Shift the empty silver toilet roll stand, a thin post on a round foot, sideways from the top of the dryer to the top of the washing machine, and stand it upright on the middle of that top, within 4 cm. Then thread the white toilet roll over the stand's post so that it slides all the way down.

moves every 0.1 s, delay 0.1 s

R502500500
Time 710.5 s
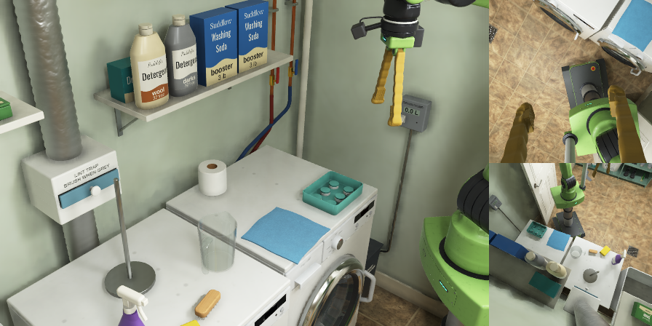C530 R577610494501600500491500600096e709572548

R496503502500500502500
R488510505500500504500
R478518509500501507500
R469526512500501509500
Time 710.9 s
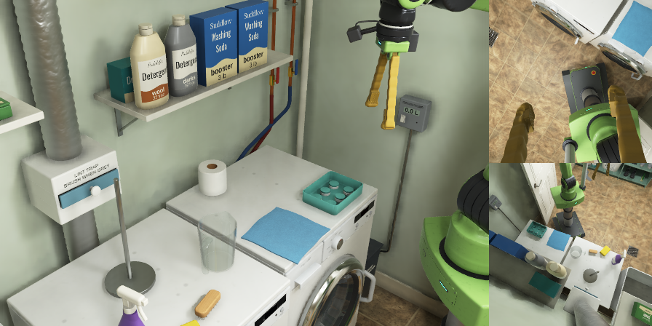C530 R573613496497600499492500600096e709572547

R464529514500501509500
R461531515500501510500
R460531514500501510500
R461530515500501510500
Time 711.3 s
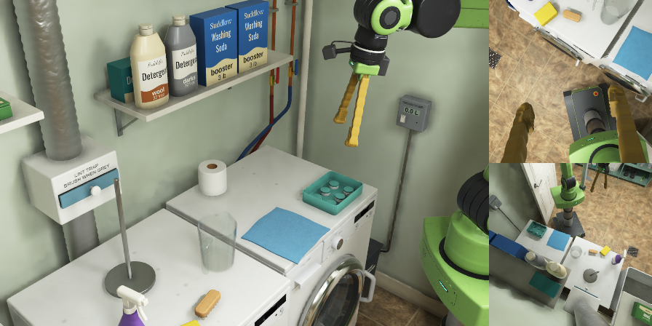C530 R556627501484599499493500600096e708571543

R460530515500501511500
R461530515500501511500
R461529515500501511500
R459529515500502511500
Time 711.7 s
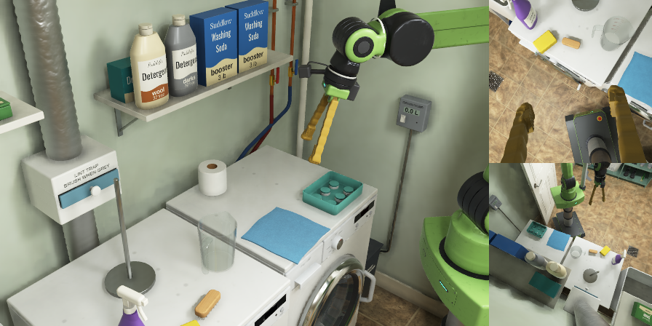C530 R538640508470595498495501600096e702570539

R459529515500502510500
R460528515500501510500
R459527516501501511500
R459527515501501511500
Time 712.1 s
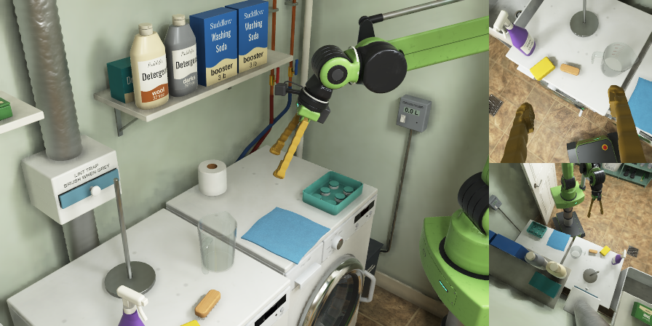C530 R520654514457590498497501600096e692567535

R459527515500501510500
R457526515500501510500
R458525515500502510500
R458525515500502510500
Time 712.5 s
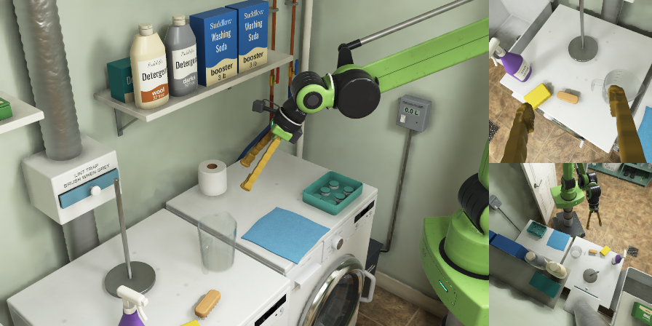C530 R501666520444583499498500600096e678566533

R457524515501501510500
R456523515501501510500
R456522515500501510500
R455522515500501510500
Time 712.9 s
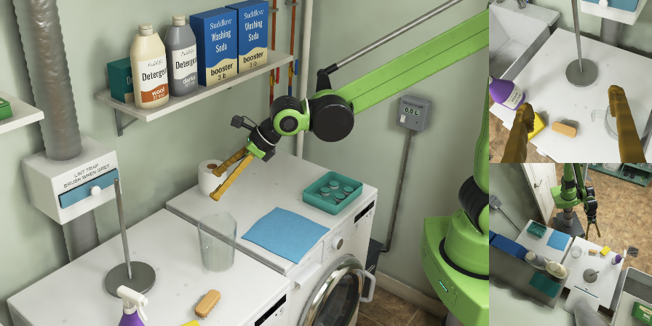C530 R481677526433574500500500600096e658566531

R455521515500501509500
R455519514501501509500
R454518515501502510500
R454517515500502510500
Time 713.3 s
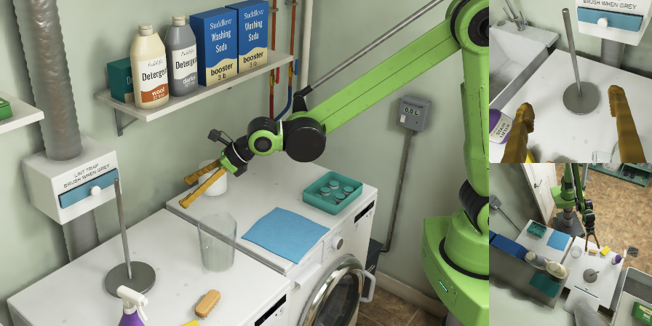C530 R461687532423564501501500600096e636570532

R455514514500501509500
R455512514501501508500
R462509512501501507500
R472506509500501506500
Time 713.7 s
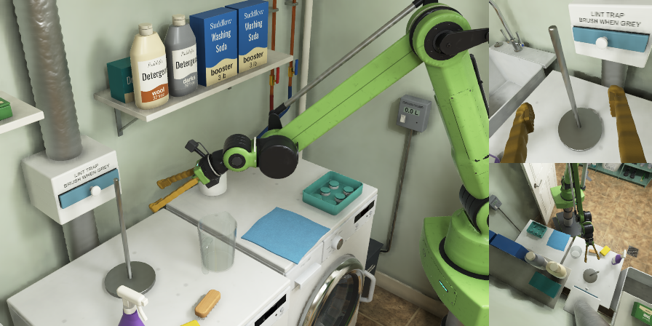C530 R440694538416554503503500600096e616578534

R485501505
R495499502
hold
hold
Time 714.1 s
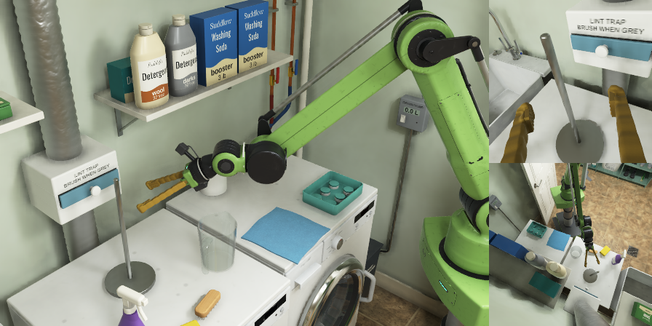C530 R434695540414550503504500600096e608582535

hold
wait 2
R502497500
hold
hold
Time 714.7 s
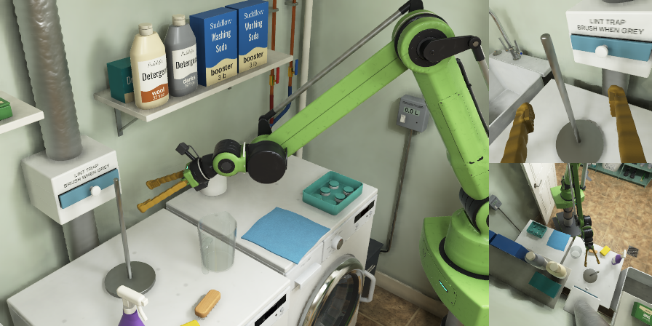C530 R434695540414550503504500600096e609582535

hold
R494503496500499501460
R487507492
R480509491501500500500
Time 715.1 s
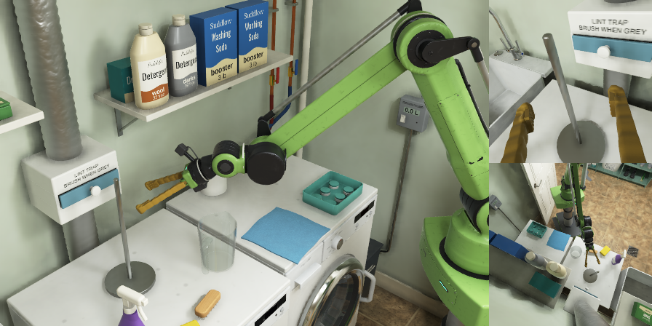C530 R432696539413550503503500600096e608583534

R478507493
R478503496500500500460
R478500499500500500460
R481498500500500500466
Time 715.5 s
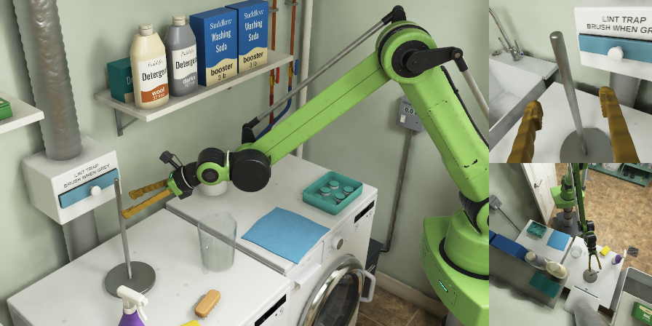C530 R422699536413550503504500600070e600588533

R485499501
R491499501
hold
hold
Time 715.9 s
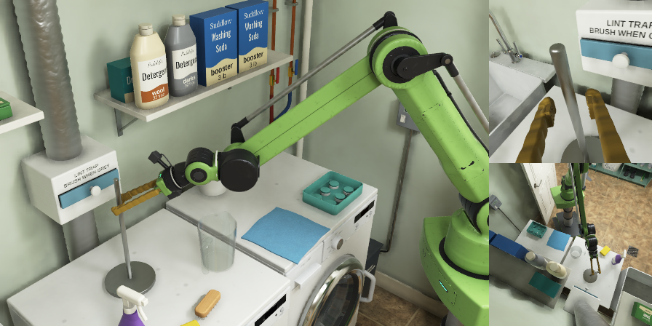C530 R417699536414550503504500600040e595591533

R502498500500500501460
R501498500
hold
hold
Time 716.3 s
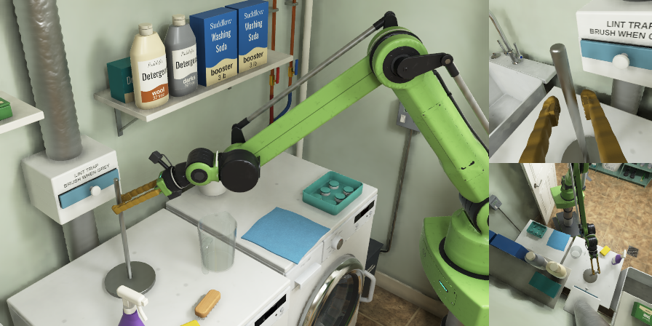C530 R417699536413549503504500600024e595591533

hold
hold
hold
hold
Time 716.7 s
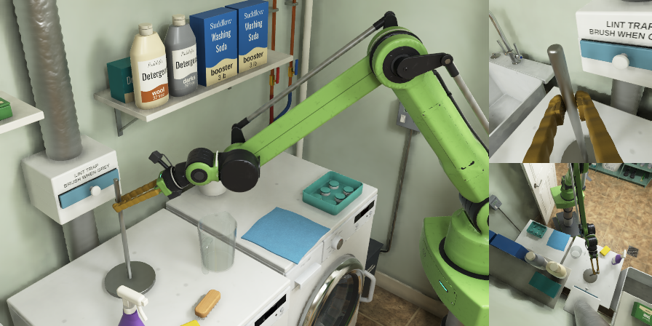C530 R417699537413549503504499600013e595591533

hold
hold
R501491499499500499500
R502484499
R503480500
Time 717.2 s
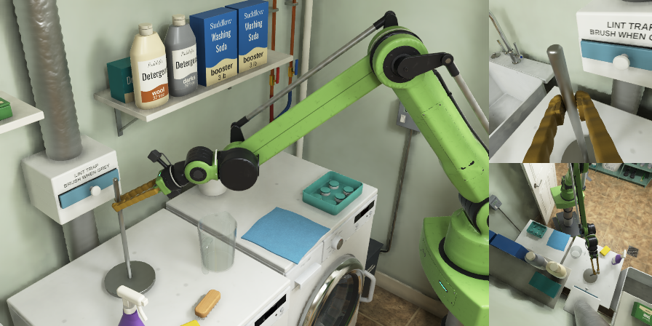C530 R416697536414551503504500600012e596591533

R503479501
R502486500
hold
hold
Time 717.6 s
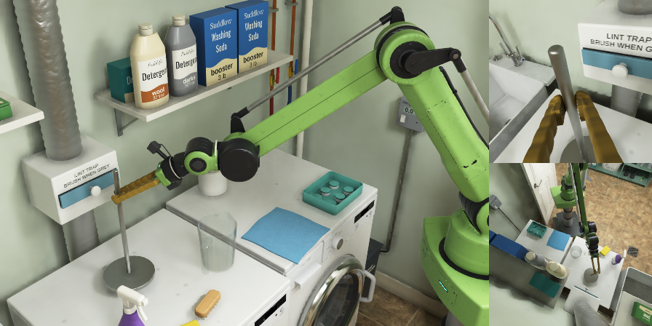C530 R417692536414551503504500600012e599588533

hold
R505496506
R507496513500501501500
R510496519500502501500
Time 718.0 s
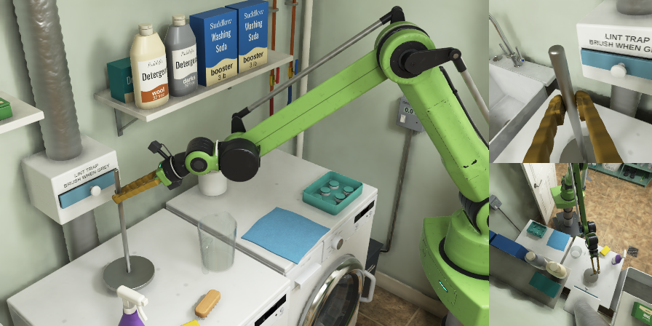C530 R417692538414550503504500600012e599588534

R512497523500503501500
R515497526500504500500
R516496529500504500500
R520496534500504500500
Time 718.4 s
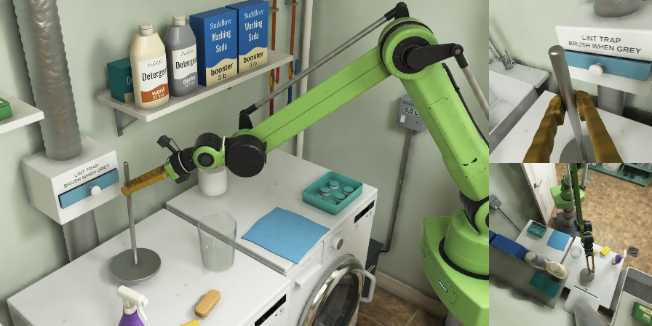C530 R422692548414550507508500600012e602586536

R524496540500505500500
R528496543501506500500
R531496545501507500500
R533497546500507500500
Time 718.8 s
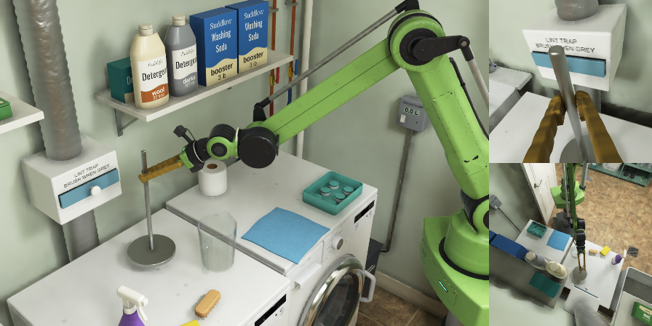C530 R432692565414550514516500599012e607583541

R535497544500507500500
R537496542500507500500
R539496541500507500500
R541497540500507500500
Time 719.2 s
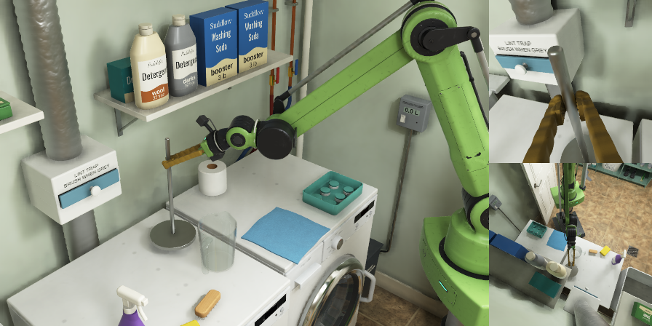C530 R446692585416550522525500597012e615579545

R542497538500507501500
R542496537500507500500
R543497537500507500500
R544497536501507500500
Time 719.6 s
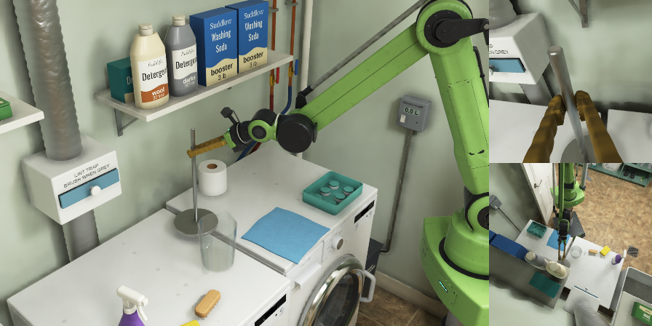C530 R463692602419550530535501594012e624576547

R544497535501507500500
R545497535500507500500
R545497535500507500500
R545497535500507500500
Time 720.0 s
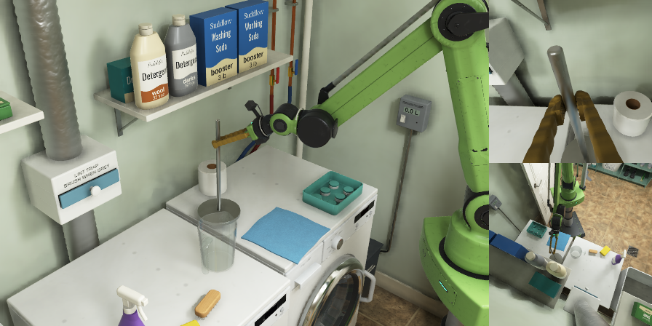C530 R482692617422550538544500590012e633573549

R546497535500508500500
R546497535500508500500
R546497534501508500500
R544497533501508500500
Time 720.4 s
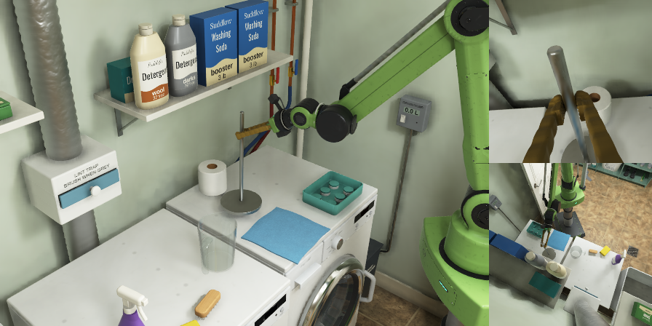C530 R501692632426550545553500585012e641570550

R543497532500508500500
R539497528500507500500
R534498524500506500500
R528497520500505500500
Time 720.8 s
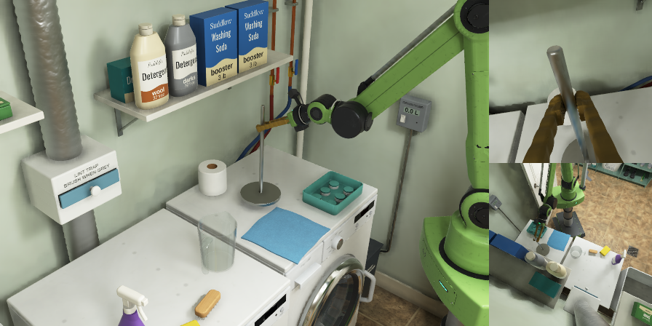C530 R517692645431550553561500579012e647569550

R525497519500505500500
R522499515500504500500
R518501512501503501500
R512505508
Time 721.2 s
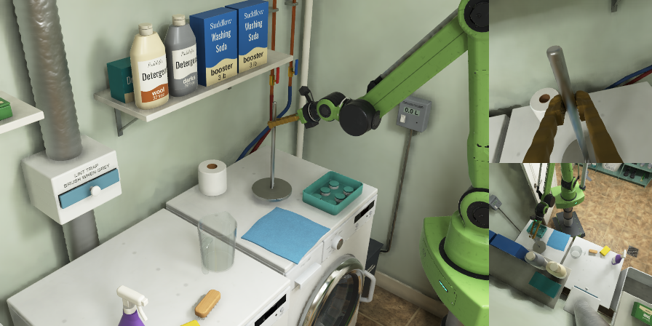C530 R527692653435550557566500575012e650568550

R507510504500501500500
R504513502
R503512500
R503506500
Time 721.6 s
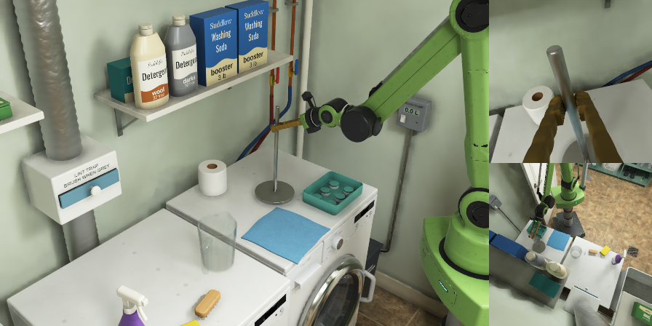C530 R529698654435550558567500574012e647570554

hold
hold
hold
R502497500
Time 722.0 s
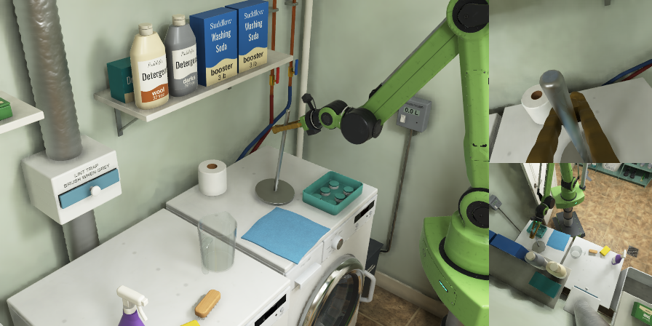C530 R529699654436550558567500574000e645570555

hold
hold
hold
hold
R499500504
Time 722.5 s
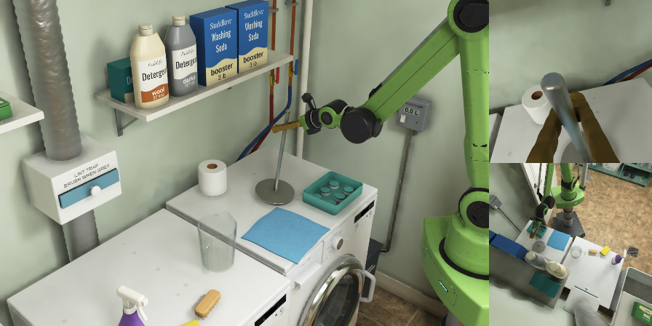C530 R529699654436550558567500574000e646570555

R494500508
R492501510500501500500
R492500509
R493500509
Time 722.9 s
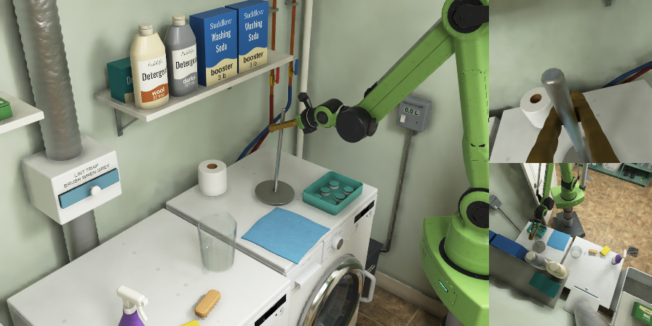C530 R525699657436550559568500574000e643571557

R493502510500499500526
R496501506
hold
hold
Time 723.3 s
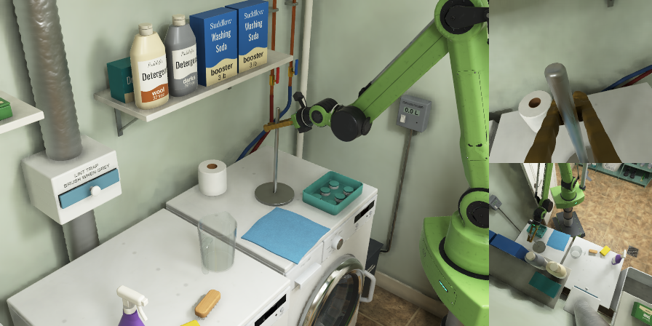C530 R522700660436550558567500574011e640572560

hold
hold
hold
hold
hold
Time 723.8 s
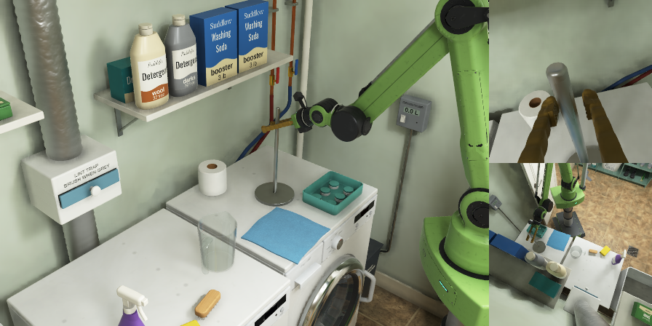C530 R522700660436550558567500574032e640572559

R502499501
hold
hold
R502500501
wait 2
R511499492500500500540
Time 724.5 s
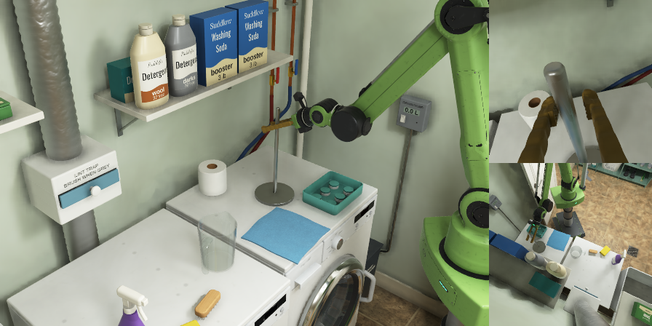C530 R523700660436550558567500574032e640572560

R521501483499500500540
R530502472499500500540
R532505466499500499540
R519512460497501497540
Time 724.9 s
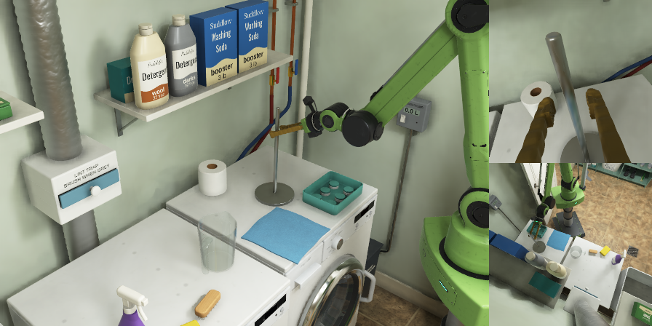C530 R532701651436550558567500574046e645570555

R500519459494501494540
R481525462492500492537
R469527467491500491500
R462528475491500492500
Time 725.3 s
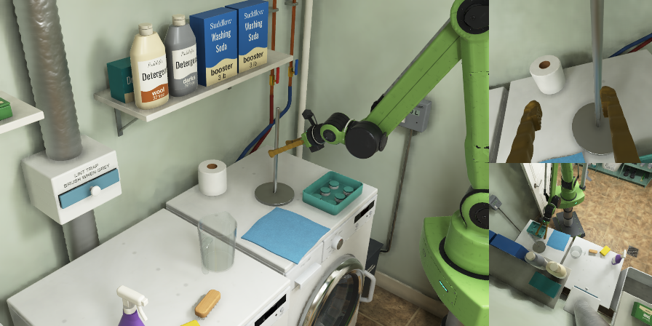C530 R530710634442560554568500573081e645569550

R457529484492500492500
R456527497493500494500
R456525510495500496500
R458523523497499497500
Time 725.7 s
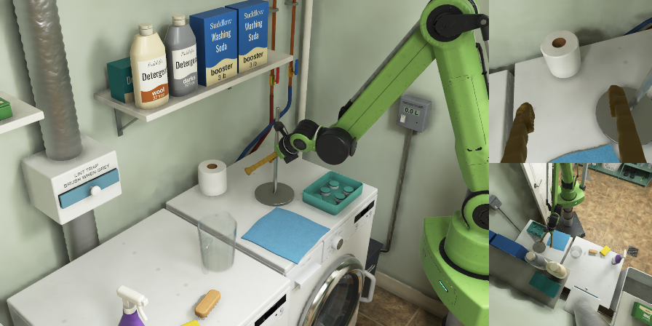C530 R511723629449571549569500572096e629575555

R461520531498499499500
R464517534
R468515533
R474512526500500500500
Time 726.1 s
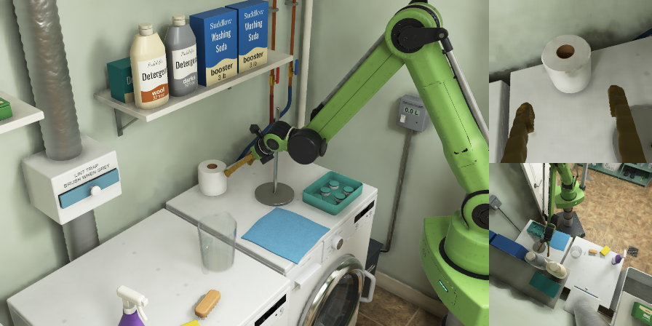C530 R494732642450573547569500573096e613585565

R482508519
R492503510
hold
hold
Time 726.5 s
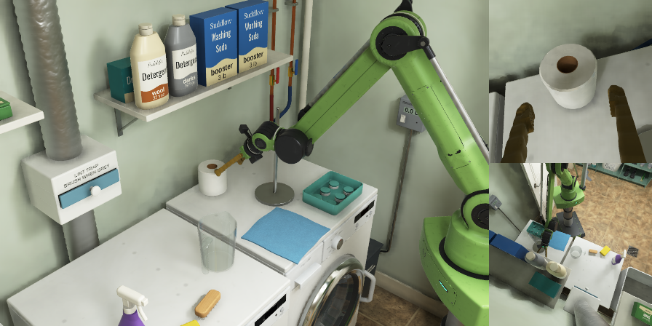C530 R487735648450573547569500573096e606591571

hold
R496507503500502500500
R492517507500504500500
R487526510500505500500
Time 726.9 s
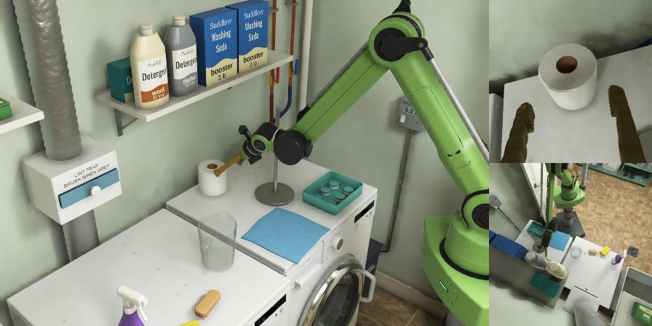C530 R486737649451573548570500571096e604592571

R486529511500506500500
R486526510500506500500
R488521510500505500500
R491513510500503500500
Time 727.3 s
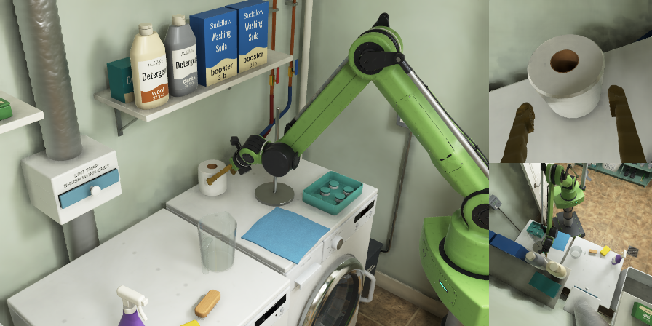C530 R479749654455573552576500565096e594602575

R492508510
R493505509500501500500
R494504509
R496502506
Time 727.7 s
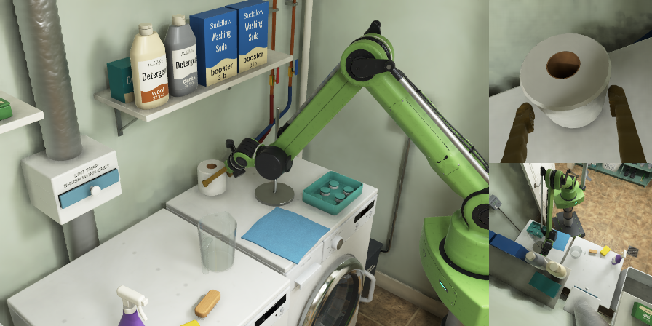C530 R475753658457573553578500563096e589608578

hold
hold
R501499500500500500467
hold
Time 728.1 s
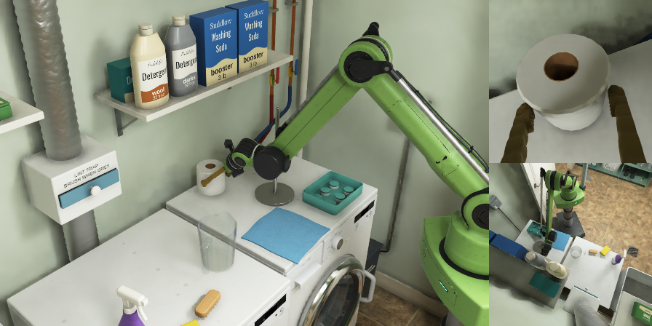C530 R475754659457573553578500563096e589609579

hold
hold
hold
hold
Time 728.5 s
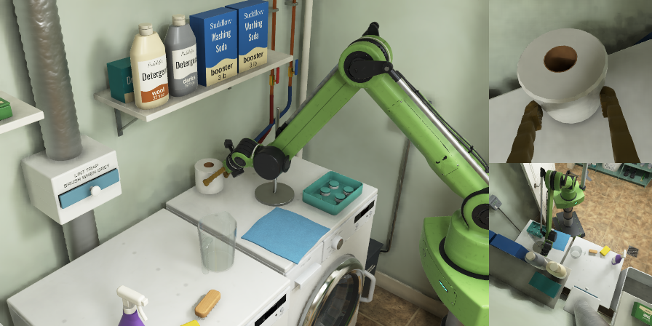C530 R475754659457573553578500563071e589609579

hold
hold
hold
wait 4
R500498500
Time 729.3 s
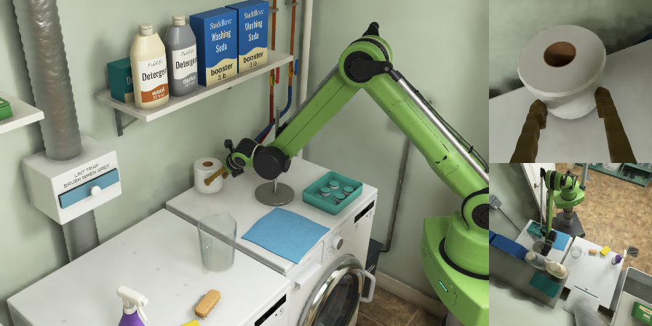C530 R475754659457573553578500563063e589609579

hold
R501499500
hold
R501499500500500501533
R499499501501502502500
